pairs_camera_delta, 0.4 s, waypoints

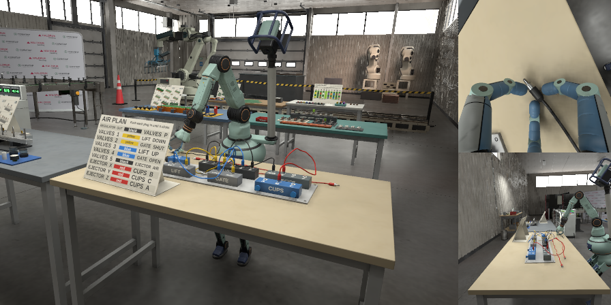R -330 -4 1943, -52 83 17, 84 49 23, 27, tips 0 -21 133, 18 11 133, -19 11 133. Base. Camera 510, 3 -97 -25

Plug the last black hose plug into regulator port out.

position x=+0 y=+3 z=+0 rotation rx=-0.4 ry=-0.7 rz=+2.4 grip=+1 index index_x=+0 index_y=+0 index_z=+0 middle middle_x=+0 middle_y=+0 middle_z=+0 | base forward=+0 left=+0 turn_left=+0.0
